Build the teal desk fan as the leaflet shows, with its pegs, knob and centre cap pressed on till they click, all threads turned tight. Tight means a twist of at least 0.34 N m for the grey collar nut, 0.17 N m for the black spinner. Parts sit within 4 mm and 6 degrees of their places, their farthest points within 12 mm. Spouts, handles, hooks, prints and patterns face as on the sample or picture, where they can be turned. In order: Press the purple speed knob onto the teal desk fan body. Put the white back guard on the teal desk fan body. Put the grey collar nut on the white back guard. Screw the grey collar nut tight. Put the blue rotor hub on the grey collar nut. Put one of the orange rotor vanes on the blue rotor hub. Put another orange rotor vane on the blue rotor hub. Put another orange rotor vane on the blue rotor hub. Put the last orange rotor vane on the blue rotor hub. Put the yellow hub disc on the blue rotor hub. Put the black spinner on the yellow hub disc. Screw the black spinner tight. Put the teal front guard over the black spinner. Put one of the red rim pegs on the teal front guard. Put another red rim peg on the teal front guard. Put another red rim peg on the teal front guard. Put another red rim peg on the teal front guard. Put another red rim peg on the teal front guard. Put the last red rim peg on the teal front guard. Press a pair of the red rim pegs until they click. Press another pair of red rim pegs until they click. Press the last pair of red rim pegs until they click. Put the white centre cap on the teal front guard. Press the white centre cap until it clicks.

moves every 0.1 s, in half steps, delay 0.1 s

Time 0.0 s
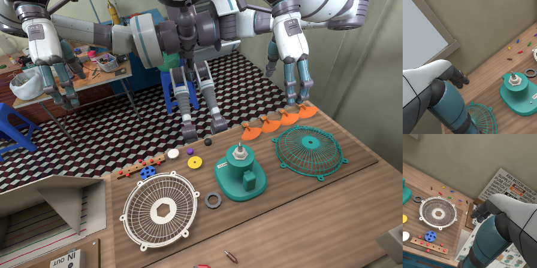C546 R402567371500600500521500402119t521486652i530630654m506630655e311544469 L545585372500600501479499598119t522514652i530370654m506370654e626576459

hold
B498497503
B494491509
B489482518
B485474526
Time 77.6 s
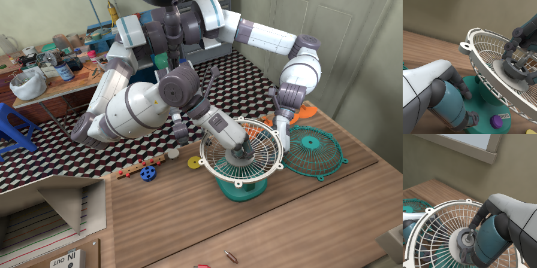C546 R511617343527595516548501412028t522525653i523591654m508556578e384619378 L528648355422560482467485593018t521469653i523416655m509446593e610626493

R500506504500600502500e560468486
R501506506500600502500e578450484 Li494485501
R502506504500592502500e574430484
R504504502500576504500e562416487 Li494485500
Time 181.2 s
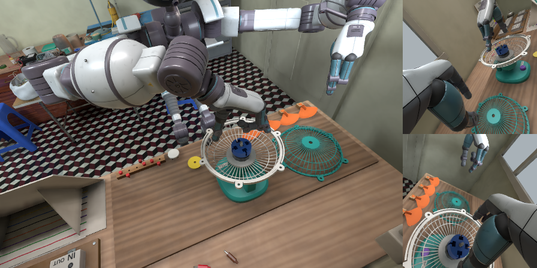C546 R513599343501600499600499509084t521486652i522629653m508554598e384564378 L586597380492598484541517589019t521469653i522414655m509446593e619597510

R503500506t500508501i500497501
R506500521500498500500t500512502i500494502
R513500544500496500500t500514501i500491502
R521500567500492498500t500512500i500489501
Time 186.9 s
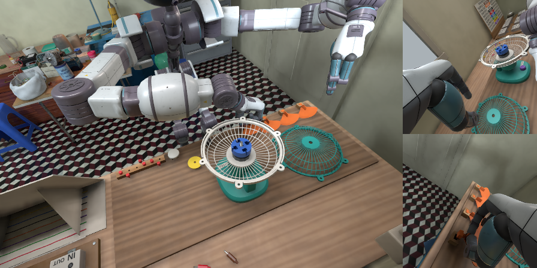C546 R529648396500600501594500534000t524547633i529566635m509554582e394582374 L586597380492598484541517589019t521469653i522414655m509446593e619597510

hold
R500490498500504500500e494484501
R498476496500512498500t502509496m500501499
R493448491500524498500
R489424489500536498500e470430513 Le500500498
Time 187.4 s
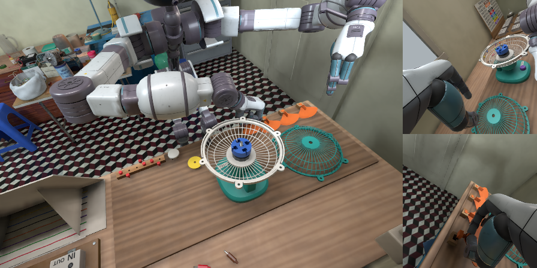C546 R529646396500600501595499531000t524547633i529566635m509555579e394579374 L586597380492598484541517589019t521469653i522414655m509446593e619597510

R487400487498546496500e468406521
R487394487498550496500e467402525 Le500502498
R485392486498552498500e469404529
R486388482498554498500e476404532
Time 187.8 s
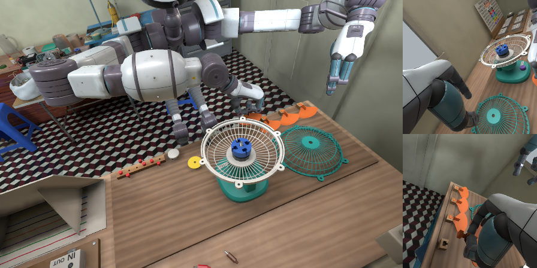C546 R526629393503600501600497503000t524547633i529566635m509556579e387564378 L586597380492599485541517589019t521469653i522414655m509446593e619598510

R479404474498556498500e477424530
R477414455496560496500e476458519
R469436432496562496500e476478513
R463462413496560498500e480506502
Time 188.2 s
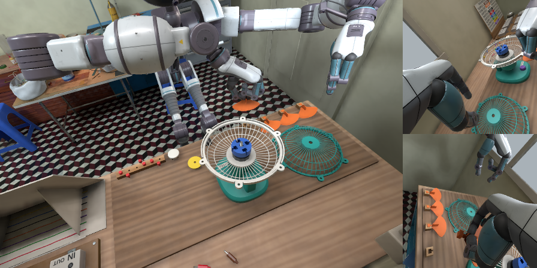C546 R523608388504600498593495465000t524547633i529566635m509556579e382549383 L586597380492598484541517589019t521469653i522414655m509446593e619597510

R461482401496556498500e482520496
R459496399496554500500e486516496
R459502399496554500500e494500501
R461502399496552500500e500490504
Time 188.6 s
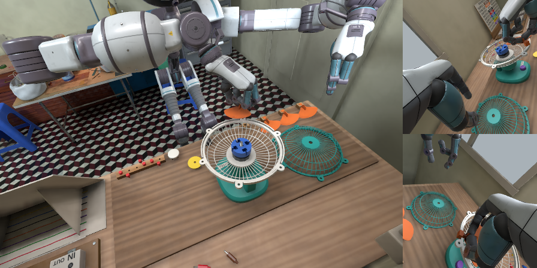C546 R515603369505600495572493431000t524547633i529566635m509556579e378551383 L586597380492598484541517589019t521469653i522414655m509446593e619597510

R461502397496552500500e506490503
R459504397496552502500e512490501
R462510407496548502500
R470516424496540502500
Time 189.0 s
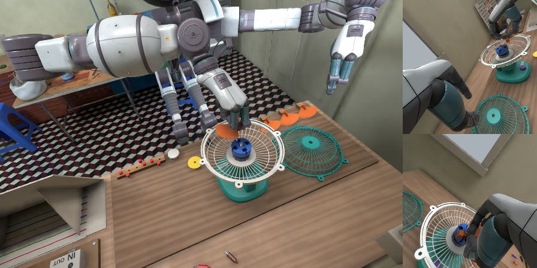C546 R507603349503600492543491410000t524547633i529566635m509556579e378549384 L586597380492598484541517589019t521469653i522414655m509446593e619597510

R481526450496528502500
R493536475
R498536496
R500522500
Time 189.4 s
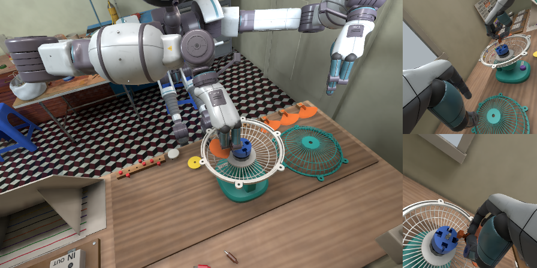C546 R502607338501599490524490403000t524547633i529566635m509556579e380551383 L586597380492598484541517589019t521469653i522414655m509446593e619597510

hold
hold
hold
R500508502
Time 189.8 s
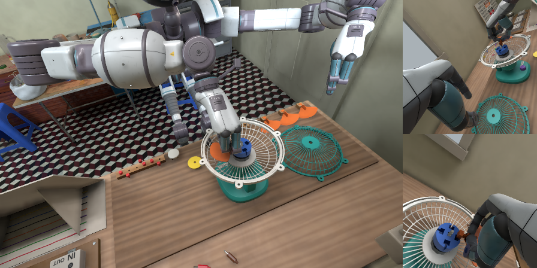C546 R502610338501599489524489404000t524547633i529566635m509556579e381552382 L586597380492598484541517589019t521469653i522414655m509446593e619597510

R498512502500498498500e494500501
R498514502t503509496i501491495
R498510500
R500512500
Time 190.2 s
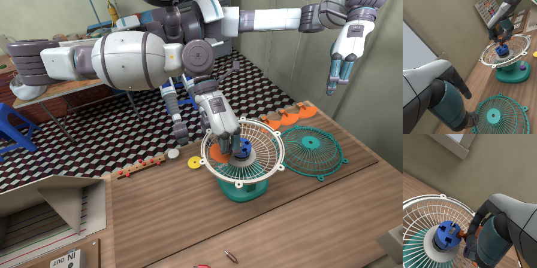C546 R502612338501599489525489404000t525547633i529566635m509556579e380552382 L586597380492598484541517589019t521469653i522414655m509446593e619597510

R500514500
hold
hold
R500500500
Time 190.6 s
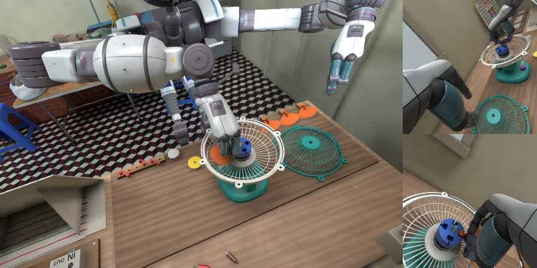C546 R502614338502599489525489404000t525547633i529566635m509556579e380554382 L586597380492598484541517589019t521469653i522414655m509446593e619597510

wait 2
R502502502500504504500
R502502504499508508500
R502506504499506508500
R502510500
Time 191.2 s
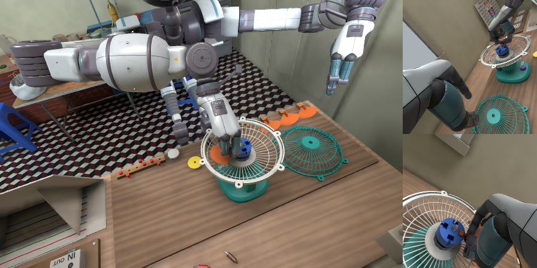C546 R502614339498599489522490403000t525547633i529566635m509556579e382553382 L586597380492598484541517589019t521469653i522414655m509446593e619597510

hold
R500504500
hold
hold
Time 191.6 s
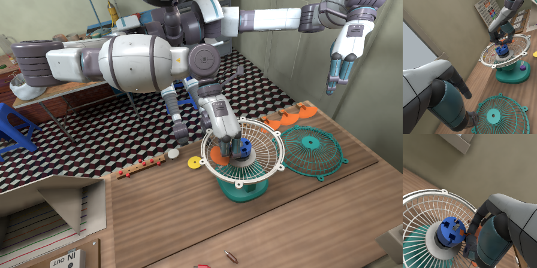C546 R502615339497599489522490403000t525547633i529566635m509556579e383553381 L586597380492598484541517589019t521469653i522414655m509446593e619597510

hold
Rt501504498i500495497
Rt499500500i500499500
Rt500499500i500501500
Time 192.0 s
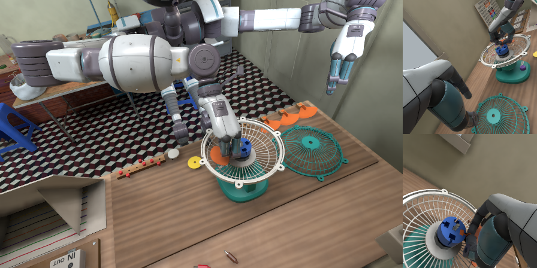C546 R502615339497599489522490403000t525547633i529566635m509556579e383553381 L586597380492598484541517589019t521469653i522414655m509446593e619597510

hold
Rt501499500i500501500
Rt501499500i500501500
Rt501495500i500506500m500500501
Rt500492500i499509499m500499506
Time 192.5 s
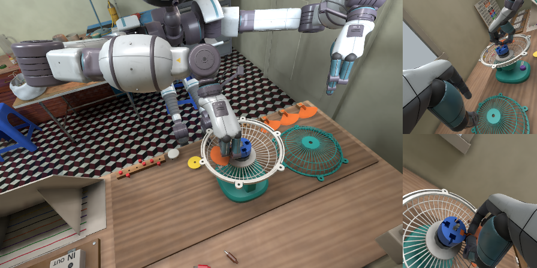C546 R502615339497599489522490403000t525545633i529568635m509556579e383553381 L586597380492598484541517589019t521469653i522414655m509446593e619597510

Rt499494500i498508500m500500507
Rt499498500i498503500m500500507
R500494500t500502500m500500507
R500486500t500502500m500499506
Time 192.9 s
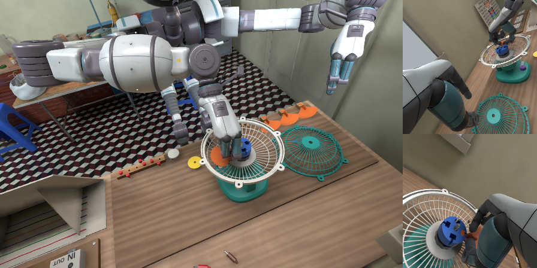C546 R502615339497599489522490403006t524539633i527576635m509555586e383553381 L586597380492598484541517589019t521469653i522414655m509446593e619597510

R500472500m500499505
R500460500m500500502e499478508
R500452500m500500502e501474510
R500454500m500500501e503478508
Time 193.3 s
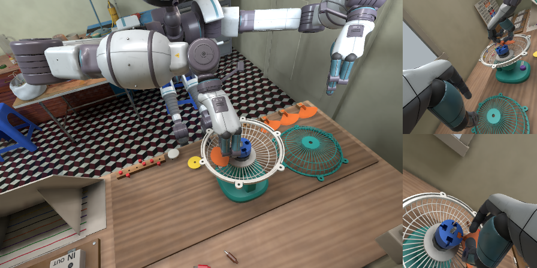C546 R502611339497599489522490403004t525541633i527576635m509554592e383551382 L586597380492598484541517589019t521469653i522414655m509446593e619597510

R500470500e499486506
Re500494502
hold
hold
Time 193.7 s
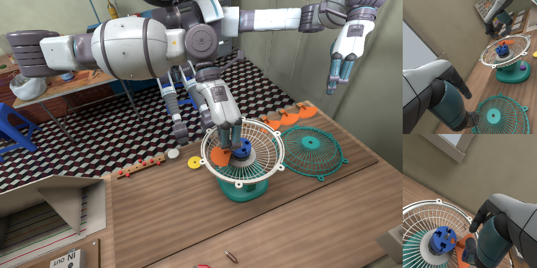C546 R502604339497599489522490403004t525541633i527576635m509554593e383547383 L586597380492598484541517589019t521469653i522414655m509446593e619597510

R500500500
hold
Lt500505501i499494501
Lt500518502i499479502
Lt500532501i499469500
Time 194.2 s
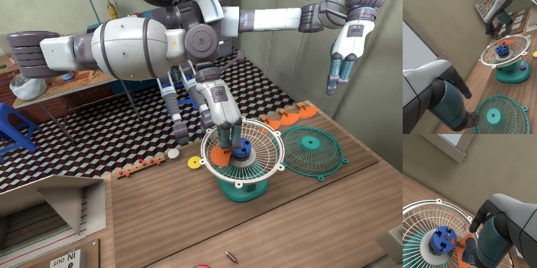C546 R502604339497599489522490403004t525541633i527576635m509554593e383548383 L586597380492598484541517589022t521471654i522411656m509446593e619597510

Lt501534499i500464496
Lt500529496
Li500486497
Lt500508498
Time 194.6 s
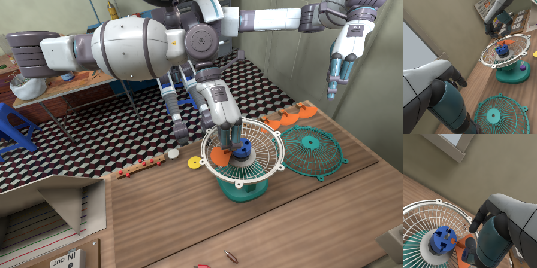C546 R502604339497599489522490403004t525541633i527576635m509554593e383548383 L586597380492598484541517589079t521509653i521373653m509446593e619597510

Li500499500
Lt500498501i500504502
R490498499500496500500 L496504502500502500500t500491501i500511502
R478498496500492500500 L491512505502506500500t500488502i500511502
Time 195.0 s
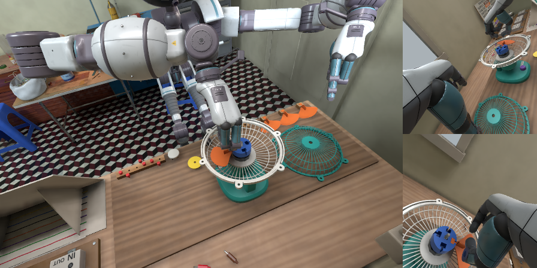C546 R502604339497599489522490403004t525541633i527576635m509554593e383548383 L586597380492598484541517589083t521513652i521373653m509446593e619597510

R453494491500484498500 L481524512502512498500t500487501i500510501
R429492486498474496500e402520517 L470536519504518496500i500509500
R407490482498466496500e376528527 L459548526504524496500t500495499i500510500
R399490481498464496500e369536534 L452554531504528496500t500498498i500510500
